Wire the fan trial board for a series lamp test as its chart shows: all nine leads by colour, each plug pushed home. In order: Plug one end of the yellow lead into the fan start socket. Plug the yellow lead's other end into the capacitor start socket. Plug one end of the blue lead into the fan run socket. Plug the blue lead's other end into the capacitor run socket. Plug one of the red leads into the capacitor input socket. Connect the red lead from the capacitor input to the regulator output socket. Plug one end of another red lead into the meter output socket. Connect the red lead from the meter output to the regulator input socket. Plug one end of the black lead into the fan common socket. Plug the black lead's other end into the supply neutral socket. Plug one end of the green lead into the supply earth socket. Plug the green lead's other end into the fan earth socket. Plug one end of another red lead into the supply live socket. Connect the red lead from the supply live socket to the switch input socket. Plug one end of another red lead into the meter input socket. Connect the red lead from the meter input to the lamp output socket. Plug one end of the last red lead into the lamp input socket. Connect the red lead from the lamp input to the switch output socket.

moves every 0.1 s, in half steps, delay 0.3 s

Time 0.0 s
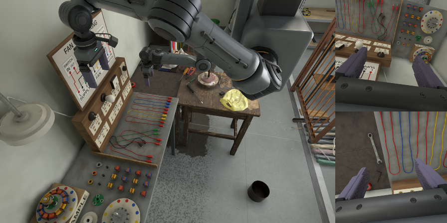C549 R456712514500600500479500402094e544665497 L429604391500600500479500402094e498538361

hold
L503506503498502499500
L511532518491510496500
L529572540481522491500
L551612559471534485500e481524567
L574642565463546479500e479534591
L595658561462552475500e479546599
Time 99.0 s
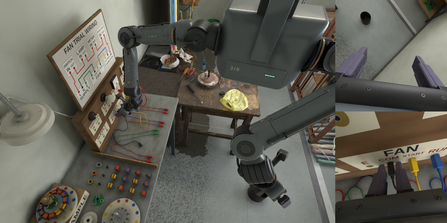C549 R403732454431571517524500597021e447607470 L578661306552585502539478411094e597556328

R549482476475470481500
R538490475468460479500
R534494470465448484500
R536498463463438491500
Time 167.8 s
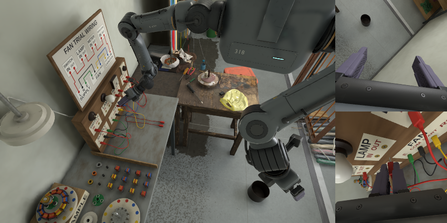C549 R413703448418550472523574563012e449596472 L578641306552585502539478411094e597537328

hold
hold
R496500501
R493500504
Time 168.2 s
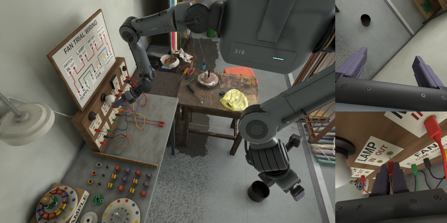C549 R408704448415545473516570569012e450599471 L578641306552585502539478411094e597537328

R487500506
R483500506
R480500504
R477498506
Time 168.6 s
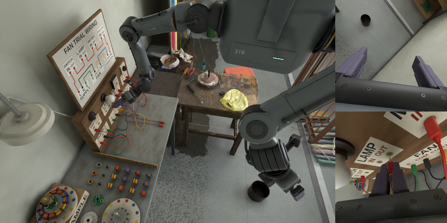C549 R407704448415546473516570569012e450599471 L578641306552585502539478411094e597537328

R465496509
R458494512
R468494510
hold
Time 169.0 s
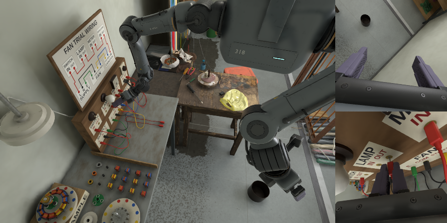C549 R405704449416546472516571569012e450598471 L578641306552585502539478411094e597537328

hold
R485496507501504502500
hold
hold
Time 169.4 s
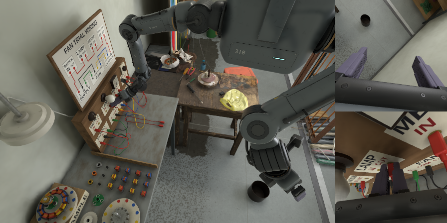C549 R401704449416546472516571569012e449596471 L578641305552585502539478411094e597537328

R493498504
R498500501503504503514
R500500500501502502509
R501500502501502502500
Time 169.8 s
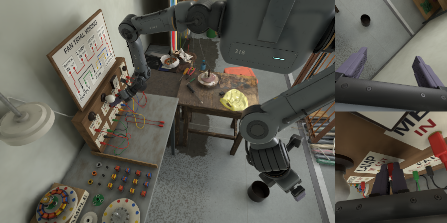C549 R401704449416547472516571568012e449596472 L578641305552585502539478411094e597537328

hold
hold
R500500500500500500500
R504498499
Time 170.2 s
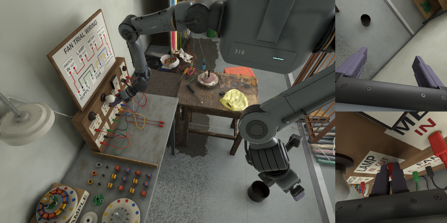C549 R401704449415546473516571569015e449597471 L578641306552585502539478411094e597537328

R520494502
R539490504502498499500
R556494503510490497500
R563500501519478494500
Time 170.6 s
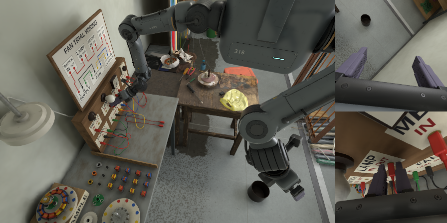C549 R402703449415546473516571569021e449597471 L578641306552585502539478411094e597537328

R558506498529462491500
R547510497536448488500
R539512498539442490500
R542514499537438490500
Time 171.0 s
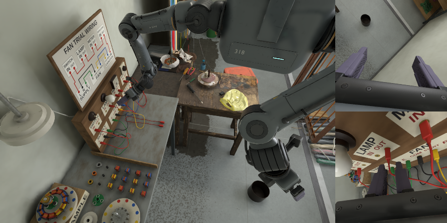C549 R415703450421552469510562577021e450596473 L578641306552585502539478411094e597537328

R544520500532434494500
R544522500528432497500
R546526500525432498500
R546526500521432500500
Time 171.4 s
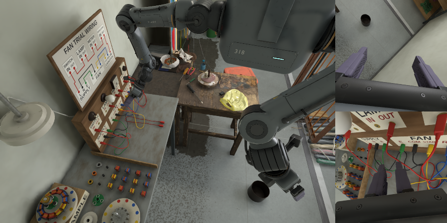C549 R424706449442568455476539589021e448587474 L578641306552585502539478411094e597537328

R546528500520432502500
R548530499516430503500
R548532499514430504500
R549534501512430505500
